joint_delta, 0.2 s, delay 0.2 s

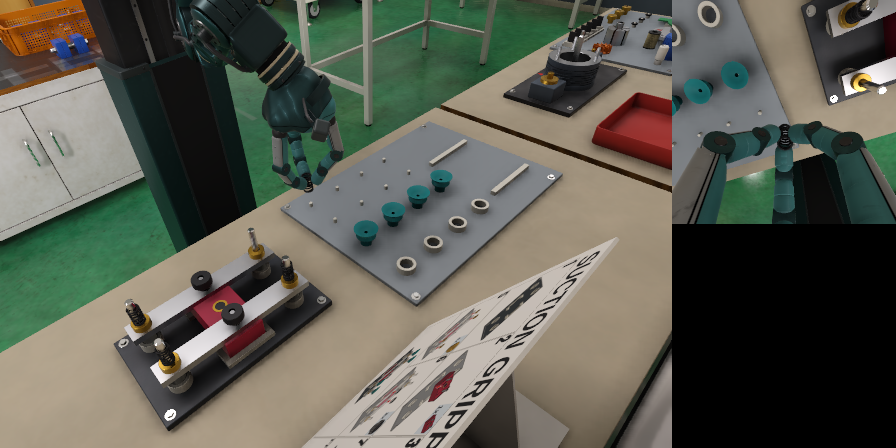R joints 25 -3 119 34 -92 130, 383 -71 983, 1 1 -100, -83 -56 -1, 11, tips 0 -13 152, 12 7 152, -12 7 152. Torso joints 835. Base. Camera 791 -424 1350, -53 53 -66, 74 67 -6

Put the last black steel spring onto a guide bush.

R643572451540419434489t500507497i491494495m509494495 B500500500
